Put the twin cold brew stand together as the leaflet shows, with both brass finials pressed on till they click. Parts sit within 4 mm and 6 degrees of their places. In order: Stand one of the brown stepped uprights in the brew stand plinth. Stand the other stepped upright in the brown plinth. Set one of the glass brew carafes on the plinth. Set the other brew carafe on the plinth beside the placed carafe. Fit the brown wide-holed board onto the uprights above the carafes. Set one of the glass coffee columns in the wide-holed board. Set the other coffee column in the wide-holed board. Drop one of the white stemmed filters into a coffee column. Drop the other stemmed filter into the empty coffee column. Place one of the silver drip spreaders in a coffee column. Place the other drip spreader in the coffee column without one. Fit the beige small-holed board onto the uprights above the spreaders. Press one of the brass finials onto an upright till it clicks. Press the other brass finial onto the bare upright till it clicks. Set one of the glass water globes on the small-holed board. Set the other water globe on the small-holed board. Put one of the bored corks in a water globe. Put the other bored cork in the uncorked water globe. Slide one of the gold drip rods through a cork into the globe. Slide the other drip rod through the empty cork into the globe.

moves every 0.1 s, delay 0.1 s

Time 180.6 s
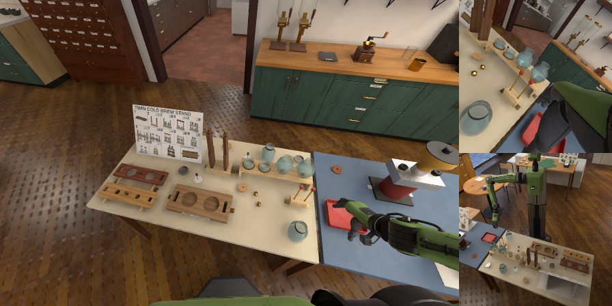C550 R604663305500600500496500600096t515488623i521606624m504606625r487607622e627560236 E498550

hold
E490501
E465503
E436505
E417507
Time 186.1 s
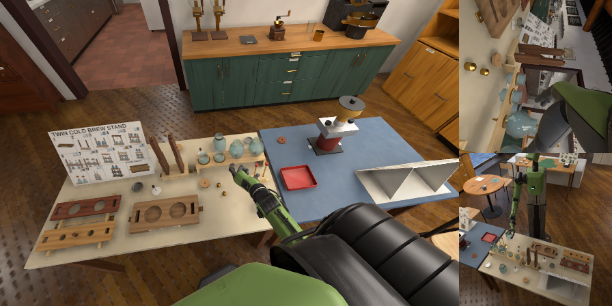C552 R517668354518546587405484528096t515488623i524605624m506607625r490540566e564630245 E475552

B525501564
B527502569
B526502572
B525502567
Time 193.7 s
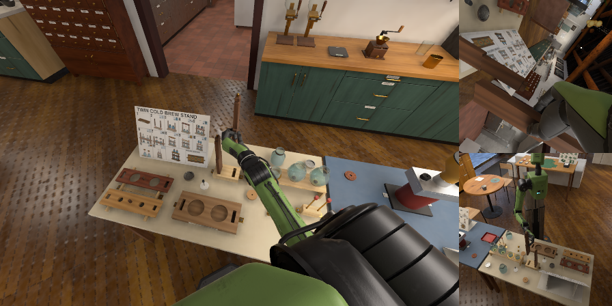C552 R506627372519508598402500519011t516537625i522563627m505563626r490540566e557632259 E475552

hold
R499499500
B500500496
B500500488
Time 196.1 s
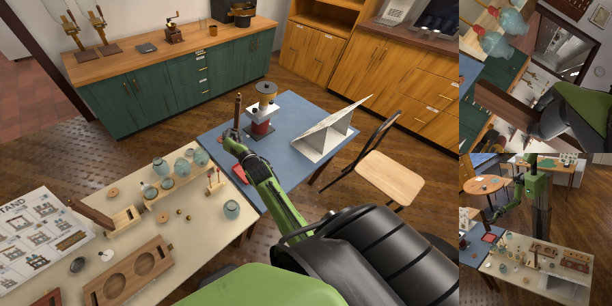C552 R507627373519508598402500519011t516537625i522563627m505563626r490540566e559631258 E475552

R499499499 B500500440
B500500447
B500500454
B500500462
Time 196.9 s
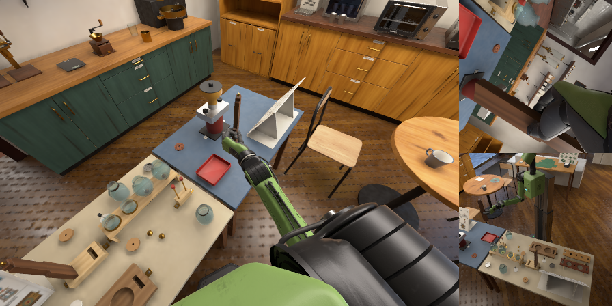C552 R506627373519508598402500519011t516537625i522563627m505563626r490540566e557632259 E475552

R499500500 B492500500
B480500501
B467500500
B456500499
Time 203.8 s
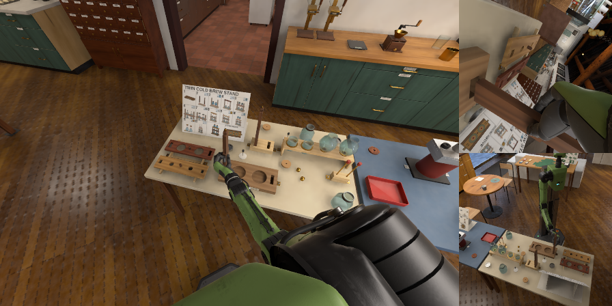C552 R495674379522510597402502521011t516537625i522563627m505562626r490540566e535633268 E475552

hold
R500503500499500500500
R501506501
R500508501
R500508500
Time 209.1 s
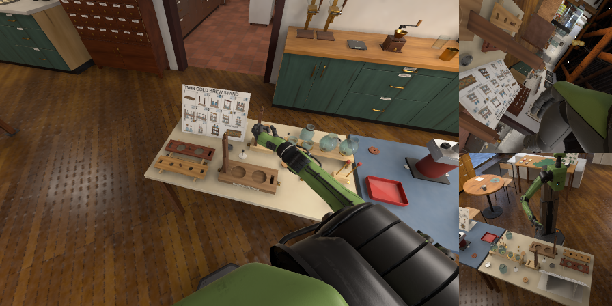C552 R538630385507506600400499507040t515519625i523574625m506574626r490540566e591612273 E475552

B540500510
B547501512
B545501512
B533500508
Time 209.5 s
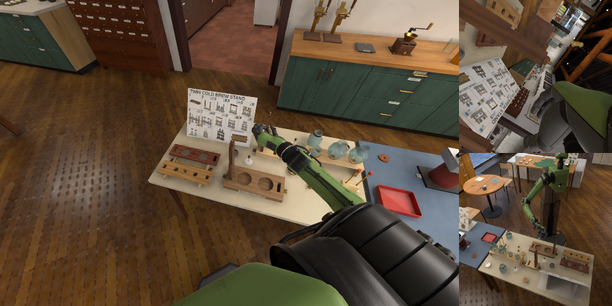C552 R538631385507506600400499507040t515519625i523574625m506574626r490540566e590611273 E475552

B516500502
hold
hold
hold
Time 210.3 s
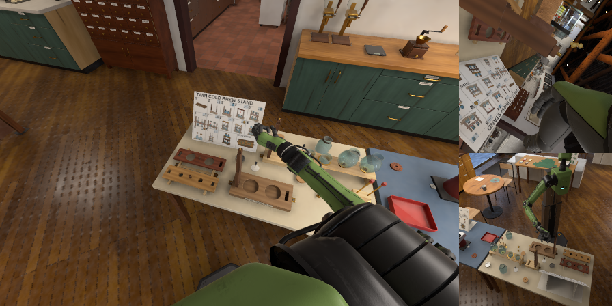C552 R538631385507506600400499507040t515519625i523574625m506574626r490540566e591612271 E475552

hold
hold
hold
R500501500
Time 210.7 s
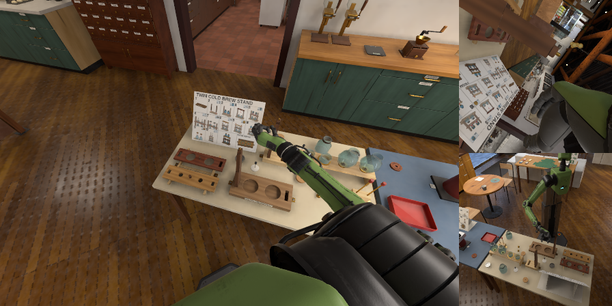C552 R538631385507506600400499507040t515519625i523574625m506574626r490540566e591612272 E475552

R500505499e500505500
R500511499e500511500
R500517500e500518500
R499522501e498522500
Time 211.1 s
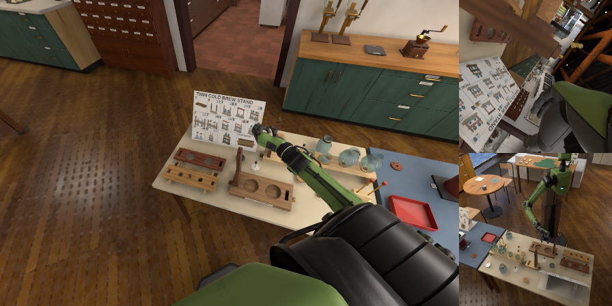C552 R538631385507506600400499507040t515519625i523574625m506574626r490540566e591612272 E475552

R499527501e497526499
R500526500e498525499
R500524500e499524500
R500524500e499523500
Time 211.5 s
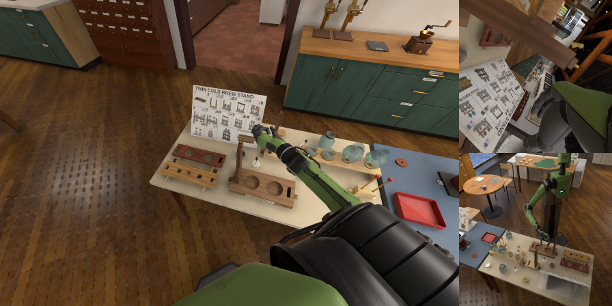C552 R538632385507506600400499507040t515519625i523574625m506574626r490540566e590614271 E475552

R499524500e499523500
R499522500e500523500
R499523500e500523500
R500524500e499523500
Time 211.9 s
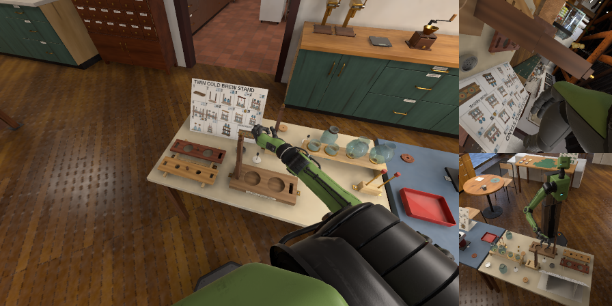C552 R538632385507506600400499507040t515519625i523574625m506574626r490540566e590614271 E475552

R500523501e500523500
R500523501e500523500
R500523500e500523500
R500524500e500523500
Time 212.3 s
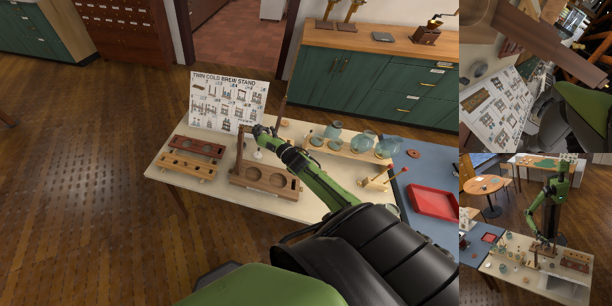C552 R538632385507506600400499507040t515519625i523574625m506574626r490540566e590613271 E475552

R499521500e501522500
R499517500e503519502
R500511500e503513502
hold
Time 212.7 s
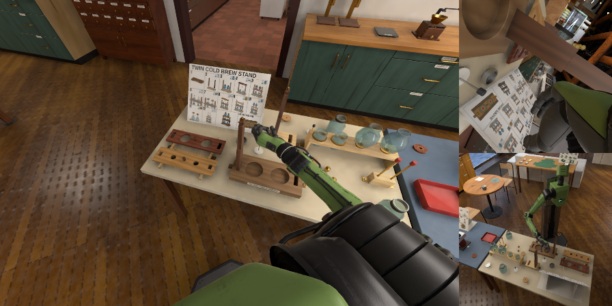C552 R538631385507506600400499507040t515519625i523574625m506574626r490540566e591612272 E475552

hold
hold
hold
hold
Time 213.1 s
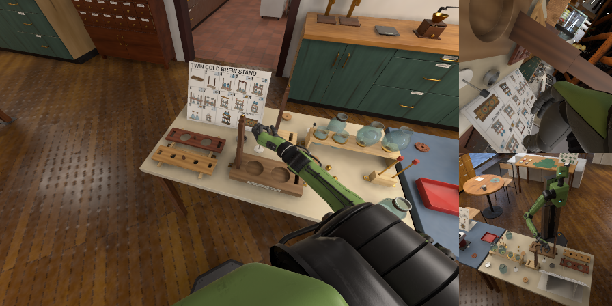C552 R538631385507506600400499507040t515519625i523574625m506574626r490540566e591612272 E475552

R508504504t500501500i500499500m500499500
R517507508
R526508511499500499500
R530509512
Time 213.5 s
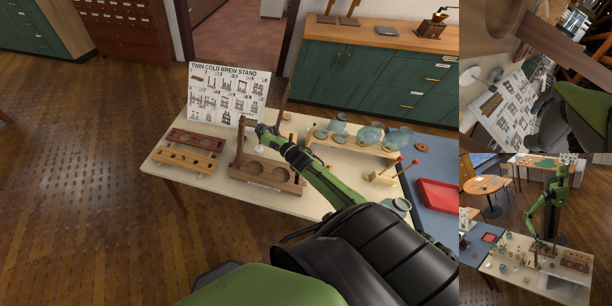C552 R544633388507506600400499507039t515520625i523573625m506574626r490540566e593610273 E475552

R527507510
R519505507500501500500
R510501504
hold
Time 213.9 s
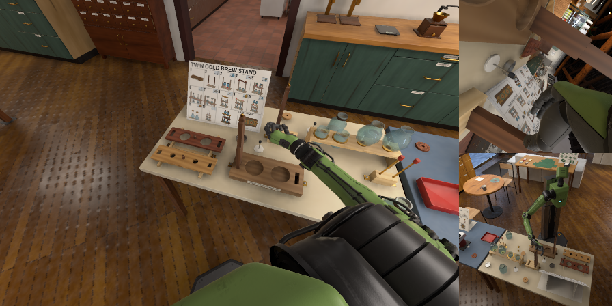C552 R553635391507507600400500507038t515520625i523573625m506573626r490540566e595607275 E475552

hold
hold
R501502508496507499500
R503503515493513498500
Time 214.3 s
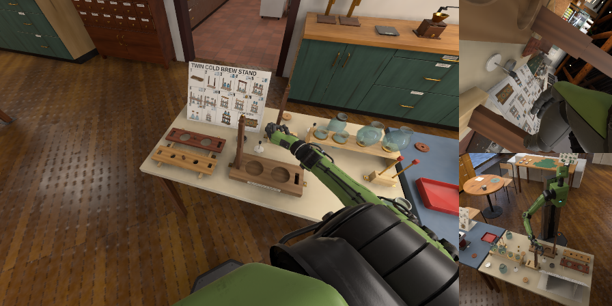C552 R553636392511509599401500511038t515520625i523573625m506573626r490540566e594608276 E475552

R506504522496514498500
R508507526500512499500
R507507524502507500500
R505506518504503501500
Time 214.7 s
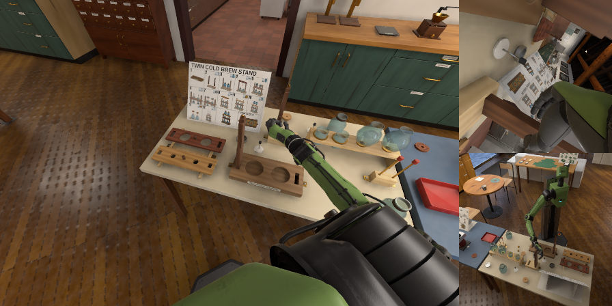C552 R557638402527510596404502527038t515520625i523573625m506573626r490540566e585612281 E475552

R503503510503501501500
hold
hold
hold
Rt501514500i498495501m497494501
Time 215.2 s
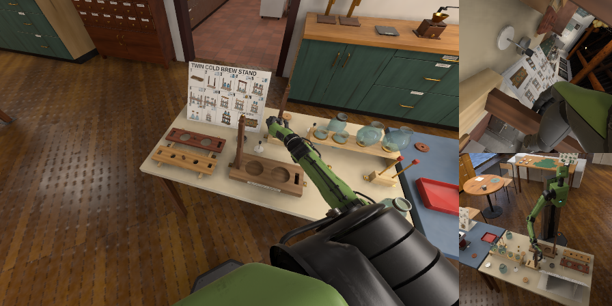C552 R557638404528508596404500528038t515520625i523573625m506573626r490540566e583614283 E475552

hold
Rt501514500i499495501m498493500
Rt501512499i499494500m500492499
Rt501508499i500494500
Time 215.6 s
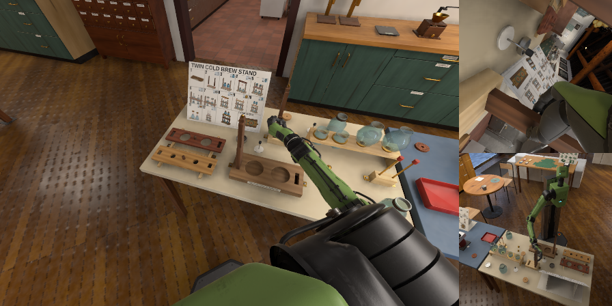C552 R557638404528508596404500528016t516536625i522567626m504566626r490540566e583614283 E475552

Rt501506499i499493499m500494499
Rt501509498i500492499m501492498
Rt500513496i499491498m501490496
Rt500515495i500491498m501489495
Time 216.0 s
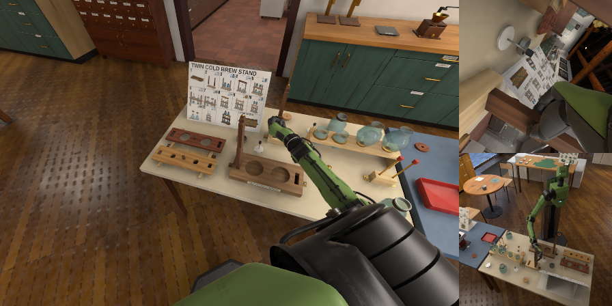C552 R557638404528508596404500528011t516536625i521562627m504562626r490540566e583614283 E475552

Rt499516495m500489495
Rt499517494
Rt498519494i499492498m500489495
hold
R500494500
R499489500
R499485500500500500500
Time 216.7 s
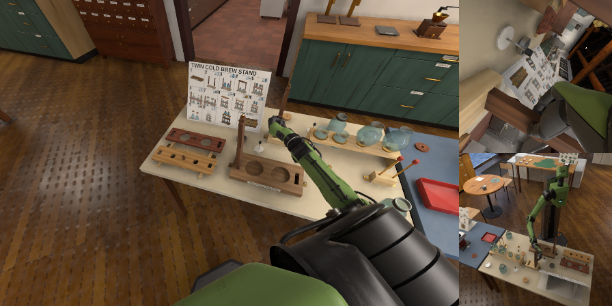C552 R557636404528508596404500528011t515536626i521562627m504562626r490540566e584613283 E475552

R500485500499500500500
R500484500
R499485500
R499485500
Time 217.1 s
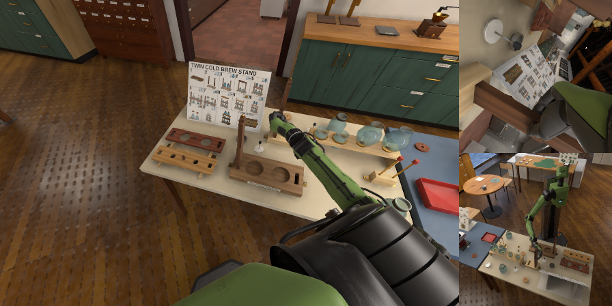C552 R557630404528509596404501528011t516536626i521562627m504562626r490540566e588610283 E475552

R500485500500500500500
R500491500
R500496500
hold
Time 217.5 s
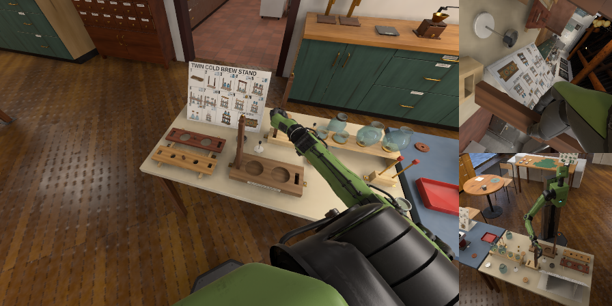C552 R557627404528510596404501528011t516536626i521562627m504562626r490540566e590608283 E475552

hold
R492490497500500500500
R485483493500499500500
R479487490
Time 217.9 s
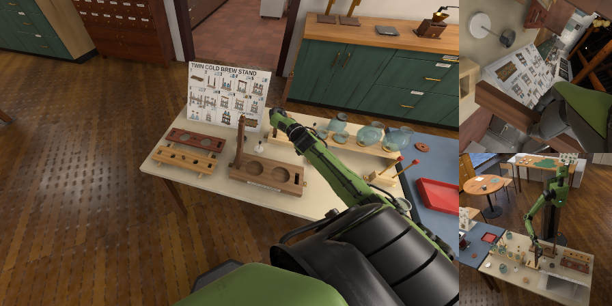C552 R554623403527510596404501527011t516536626i521562627m504562626r490540566e591607283 E475552

R479496489499499499500
R486500493
R494500497500500500500
hold
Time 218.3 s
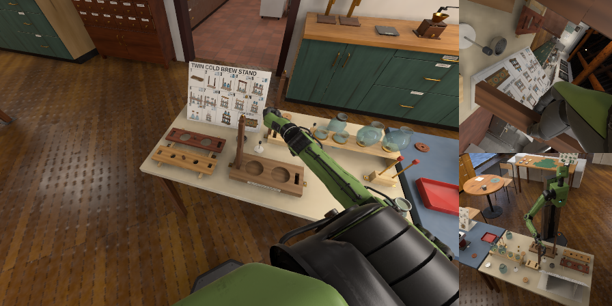C552 R549622400527511596404502527011t516536626i521562627m504562626r490540566e589609282 E475552

hold
hold
B493500499
B481500498
B467500496
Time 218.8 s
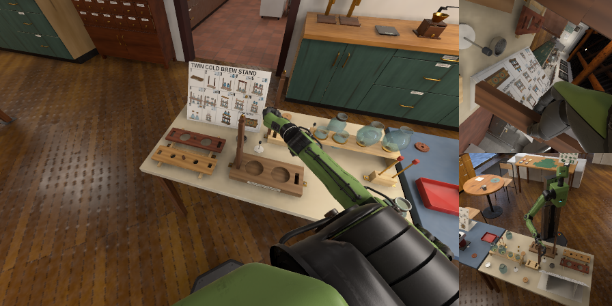C552 R549623400527511596404502527011t516536626i521562627m504562626r490540566e591609279 E475552

B456500494
B446500493
B439501492
B436501492
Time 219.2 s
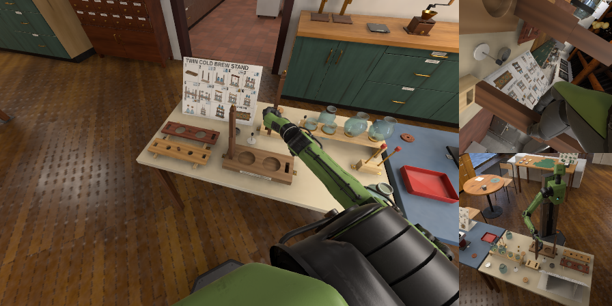C552 R549623400527511596404502527011t516536626i521562627m504562626r490540566e591609278 E475552

B436501493
B439500495
B445500494
B454500494
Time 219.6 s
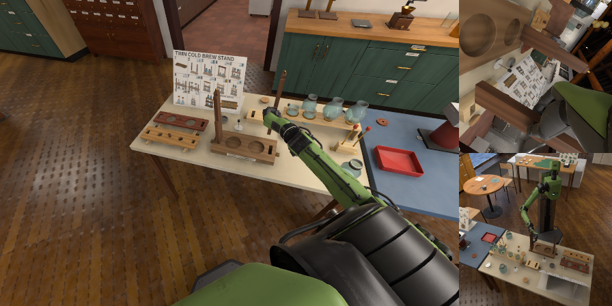C552 R548622400527511596404502527011t516536626i521562627m504562626r490540566e591609279 E475552

B466500495
B479500498
hold
hold
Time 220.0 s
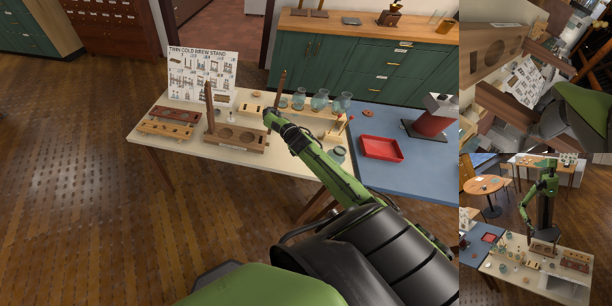C552 R548622400527510596404502527011t516536626i521562627m504562626r490540566e589609282 E475552

R499501502
hold
hold
hold
